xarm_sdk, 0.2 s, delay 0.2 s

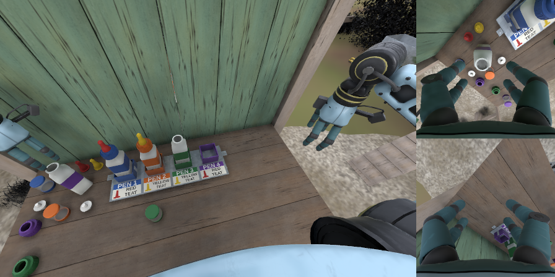R 344 -410 240, 0 1 -100, -73 68 0, 67, tips 19 -42 131, 19 42 131, -19 42 131, -19 -42 131. L 472 399 226, 0 0 -100, -65 -76 0, 68, tips 18 42 131, 19 -42 131, -19 -42 131, -19 42 131. Base. Camera 125 -17 614, 60 -15 -79, -24 -97 0
right.set_servo_cartesian([344.5, -409.6, 240.3, 179.9, 0.3, -133.2])
right.set_gripper_position(513)
right.move_thumb(18.6, -41.8, 131.0)
right.move_index(18.6, 41.8, 131.1)
right.move_middle(-18.6, 41.8, 131.1)
right.move_ring(-18.6, -41.9, 131.0)
left.set_servo_cartesian([472.1, 398.6, 226.0, 180.0, -0.1, -40.6])
left.set_gripper_position(519)
left.move_thumb(18.3, 42.3, 131.1)
left.move_index(18.6, -42.1, 130.8)
left.move_middle(-18.6, -42.4, 131.3)
left.move_ring(-18.6, 41.9, 130.6)
base.move(0.0, 0.0, 0.0)

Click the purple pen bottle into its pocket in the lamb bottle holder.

right.set_servo_cartesian([344.4, -409.9, 240.1, 179.8, 0.3, -133.2])
right.set_gripper_position(519)
right.move_thumb(18.6, -42.5, 131.1)
right.move_index(18.6, 42.2, 131.1)
right.move_middle(-18.6, 42.2, 131.1)
right.move_ring(-18.6, -42.2, 131.0)
left.set_servo_cartesian([471.5, 411.4, 193.0, 180.3, 0.2, -41.6])
left.set_gripper_position(520)
left.move_index(18.6, -42.8, 130.8)
left.move_middle(-18.6, -42.3, 131.3)
left.move_ring(-18.6, 42.9, 130.5)
base.move(-0.2, 0.1, 0.0)
